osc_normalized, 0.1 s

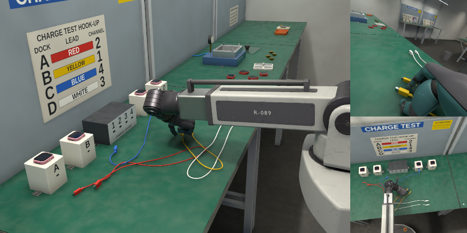R 517 -310 17, 17 -40 -90, -88 -47 4, 9, tips 15 28 122, 15 67 123, 7 36 86, -8 32 79, -18 32 71. Base. Camera 337 857 590, 15 -90 -40, -99 -15 -3

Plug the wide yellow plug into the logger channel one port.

[0.002, -0.003, -0.006, -0.018, -0.009, 0.000, 0.87, 0.004, 0.016, -0.001, 0.000, -0.028, -0.007, 0.000, 0.000, 0.000, 0.000, 0.000, 0.000, 0.000, 0.000, 0.000, 0.000, 0.000, 0.000]
